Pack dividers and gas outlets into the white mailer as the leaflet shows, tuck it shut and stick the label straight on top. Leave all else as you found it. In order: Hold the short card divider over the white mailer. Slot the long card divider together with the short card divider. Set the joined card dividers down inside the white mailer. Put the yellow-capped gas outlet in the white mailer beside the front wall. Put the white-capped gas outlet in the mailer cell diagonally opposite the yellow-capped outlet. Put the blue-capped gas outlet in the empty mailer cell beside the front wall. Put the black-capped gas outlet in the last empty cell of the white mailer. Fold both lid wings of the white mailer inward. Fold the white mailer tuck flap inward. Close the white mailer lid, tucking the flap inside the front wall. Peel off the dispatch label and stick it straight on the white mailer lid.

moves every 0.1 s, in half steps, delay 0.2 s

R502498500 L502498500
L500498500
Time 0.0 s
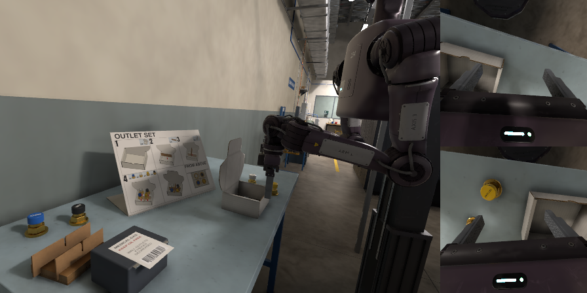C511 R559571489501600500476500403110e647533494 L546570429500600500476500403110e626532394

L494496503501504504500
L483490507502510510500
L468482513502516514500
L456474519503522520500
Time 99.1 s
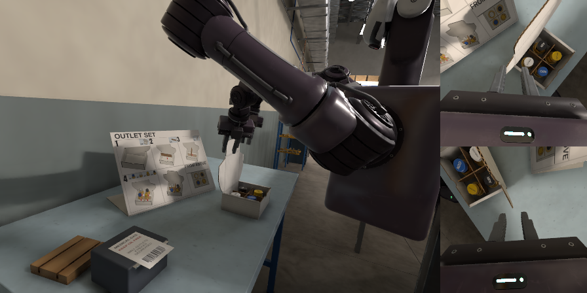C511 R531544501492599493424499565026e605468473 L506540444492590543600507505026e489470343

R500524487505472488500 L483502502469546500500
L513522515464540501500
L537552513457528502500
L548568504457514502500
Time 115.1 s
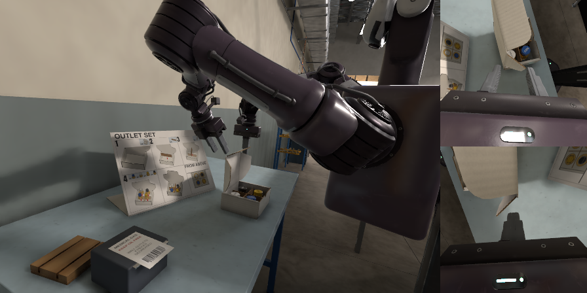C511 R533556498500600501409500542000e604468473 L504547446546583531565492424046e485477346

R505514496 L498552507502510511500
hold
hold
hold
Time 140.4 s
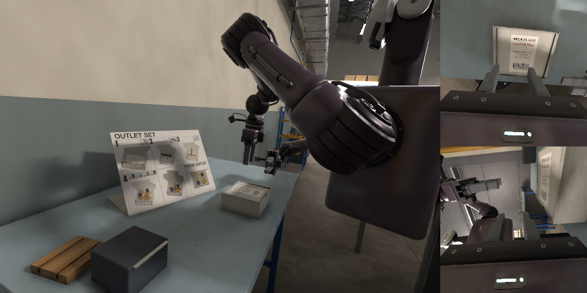C511 R555563482457500410500600500030e645519491 L531554457495600502543500590050e512466384

done
